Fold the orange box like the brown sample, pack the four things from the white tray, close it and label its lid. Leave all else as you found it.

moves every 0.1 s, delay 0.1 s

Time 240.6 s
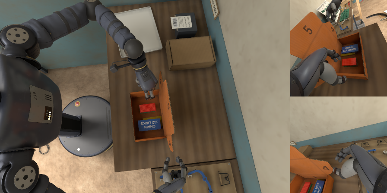C576 R529679227504557582600500495022t515528624i523565625m506565625r490540566l479539560e435693170 L498690305495599489442506581056t515489625i524418625m507418625r490460566l478461559e441661391

L497494519493485511500
L498494520493485510500
L499494520493485508500
L499495520492485507500
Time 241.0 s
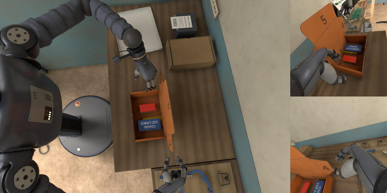C576 R529679227504557582600500495022t515528624i523565625m506565625r490540566l479539560e435693170 L497687312484596476425503566056t515489625i524418625m507418625r490460566l478461559e435661396

L500495520491485507500
L500495520491485506500
L502495520491484505500
L502495520490484504500
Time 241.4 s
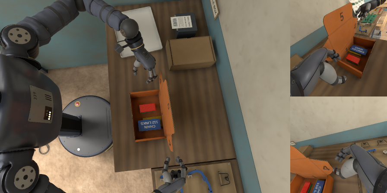C576 R529679227504557582600500495022t515528624i523565625m506565625r490540566l479539560e435693170 L497685320482590460412503547056t515489625i524418625m507418625r490460566l478461559e426660402

L502495520490484503500
L502495520490484503500
L503495520490484503500
L504496519490484503500
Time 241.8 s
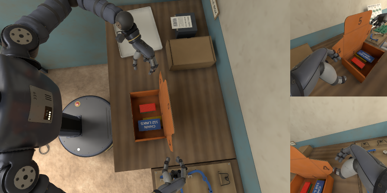C576 R529679227504557582600500495022t515528624i523565625m506565625r490540566l479539560e435693170 L498682328490582444403504524056t515489625i524418625m507418625r490460566l478461559e416659407

L504496518490484503500
L506496516490484503500
L510496512490484502500
L516498506490485501500
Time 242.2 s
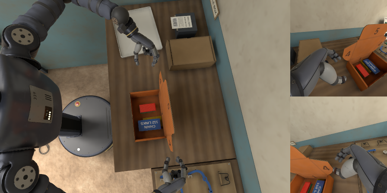C576 R529679227504557582600500495022t515528624i523565625m506565625r490540566l479539560e435693170 L501680335501572431400501500056t515489625i524418625m507418625r490460566l478461559e408657410

L523499501490485499500e505504498
L527500497490485498500
L527499495490485498500
L520499496492489499500
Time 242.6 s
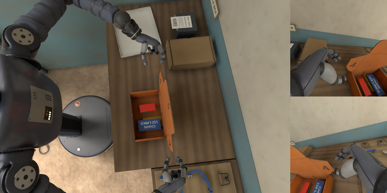C576 R529679227504557582600500495022t515528624i523565625m506565625r490540566l479539560e435693170 L511679335518561423403501478056t515489625i524418625m507418625r490460566l478461559e410658409

L510499498
hold
hold
hold
R499500509 L501500491t500492500i500508500m500508500
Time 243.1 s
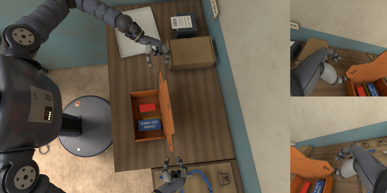C576 R529679227504557582600500495022t515528624i523565625m506565625r490540566l479539560e435693170 L516679334524557421404500471056t515489625i524418625m507418625r490460566l478461559e413662407

R498500518 L503500481500499500500t500489500i500512500m500512500
R498500523 L504500474t500489500i500512500m500512500
R498500523 L504500474t500489500i500506500m500510500
R498500522 L504500475t500497500i500506500m500504500
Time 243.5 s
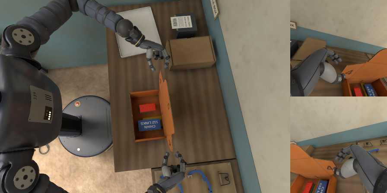C576 R528679234504557582600500495022t515528624i523565625m506565625r490540566l479539560e436694172 L517679328525557422405500470036t515480625i524428626m507428625r490460566l478461559e417665405

R498499520 L503500477t500496500m500503500
R498499513 L501500485t500497499
Lt501489497i499505498m500505498r500500498l501500499
R500500500 Lt500497499i499502500m500501500r500501500l501500500
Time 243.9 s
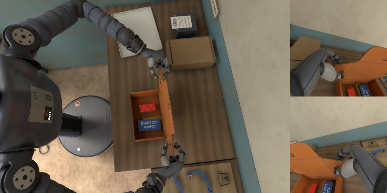C576 R527679241504557582600500495022t515528624i523565625m506565625r490540566l479539560e438695176 L518679319525557422405500470025t515474625i524434626m507433625r490460566l478461559e422670400

Lt500501500i500499500r500500501
Rt500504500i500496500m500496500 Lt500501501i500501501m500502501r500500501l500500501
Rt500505500i500495500m500495500 Lt500499501i500504500m500504501
Rt500505500i500495500m500495500 Lt500497501
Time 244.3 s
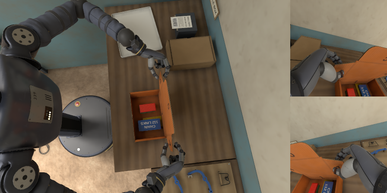C576 R527679242504557582600500495021t515528624i524565625m506565625r490540566l479539560e438695176 L518679318525557422405500470020t515471624i524435625m507435625r490460566l479461559e422670400

Rt500505500i500495500m500495500 Lt500497500i500505500m500505500
Rt500504500i500495500m500495500 Lt500496500i500505500m500506500
Rt500504500i500495500m500495500 Lt500495500i500505500m500506500
Rt500505500i500495500m500495500 Li500505500m500506500
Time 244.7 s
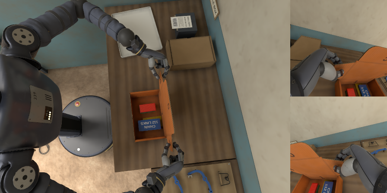C576 R527679242504557582600500495008t515535624i524558626m506558625r490540566l479539560e438695176 L518679318525557422405500470011t515467624i523441625m507441626r490460566l479461560e422670400

Rt500505500i500495500m500495500 Lt500496500i500505500m500506500
Rt500505500i500495500m500495500 Lt500495500i500505500
Rt500506498i499497499m500497498 Lt500499500i500502500m500502499
Rt502516493i498493496m499493495r500500497l500500498 Lt501489496i499504498m499506496r500500499l500500499
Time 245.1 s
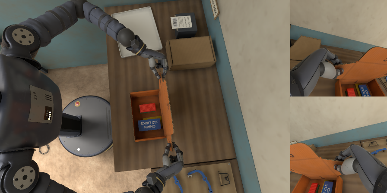C576 R527679241504557582600500495000t515538625i524553626m507554626r490540566l479539560e438695176 L518679319525557422405500470001t515463625i524447626m507447626r490460566l479461560e422670400

Rt503526487i497489494m498488492l501500497 Lt502479491i498508496m498511494r500500497l501500497
Rt503527487i497488494m498487493 Lt503472487i497512494m498514492
Rr500500497l501501497 Lt503474488r500500497
Rm501487493 Li497512494m499515492r500500497l501500498
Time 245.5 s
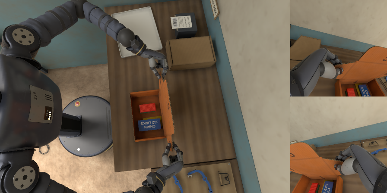C576 R527679242504557582600500495000t515540624i523552625m504553625r490540563l479539557e438695176 L518679318525557422405500470000t515461624i524449625m506447626r490460564l479461557e422670400

Rr500500497l500500498 Ll500500498
R500501499500500500500r500501497l500500498 Lt503474488r500500497l500500498
Lr500500497l500500498
R500500499i497487494r500501497l500501498
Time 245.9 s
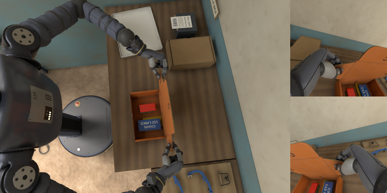C576 R527679242504557582600500495000t514540624i523552625m504553625r490540560l479540554e438695176 L518679318525557422405500470000t515461624i524449625m505448626r490460561l479461555e422670400

Lr500499497l500499498
hold
Rr500501498l500501498
Lr499499499l500499499
R500500499500501500500 L500500501500499500500
R498501500500506500500r500502499 L498500500501494500500
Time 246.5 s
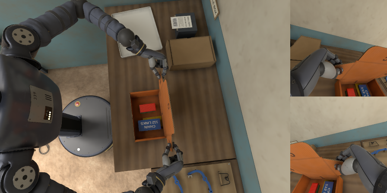C576 R527679242504557582600500495000t514540624i522552625m505553625r490542556l478541551e438695176 L518679318525557422405500470000t515461624i524449625m505448626r490459557l478460552e422670400

R496501501500512500500 L496500500501488500500r500498499l500499499
R494500502500515500500 L494500500500484500500
R494500503500516501500 L495500500499484500500e502513492
R495501504500516501500 L496500500499484500500e505512490
